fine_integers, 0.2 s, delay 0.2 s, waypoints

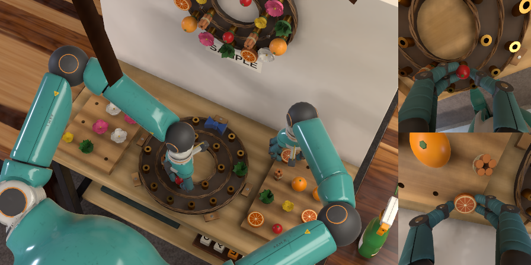R 608 -225 862, 9 4 -99, -34 94 1, 36, tips 0 -27 145, 12 26 146, -12 26 146. L 397 -5 869, 2 2 -100, -50 -87 -3, 15, tips 0 16 144, 12 -18 146, -12 -15 145. Base. Camera -285 -397 2428, 46 23 -86, 47 -88 2
60806,-22517,86173,-5312,29948,372,3564,0,-2667,14491,1151,2571,14594,-1152,2643,14624,39719,-496,86901,-30124,8062,-264,1498,0,1551,14390,1152,-1772,14557,-1151,-1542,14544,0,0,0

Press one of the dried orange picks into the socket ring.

60878,-22567,89657,-5310,29951,375,2064,0,-2188,14397,1152,2170,14595,-1151,2146,14532,39710,-489,87330,-30185,8072,-67,1762,0,1758,14428,1152,-1967,14586,-1151,-1782,14579,-8,34,-1
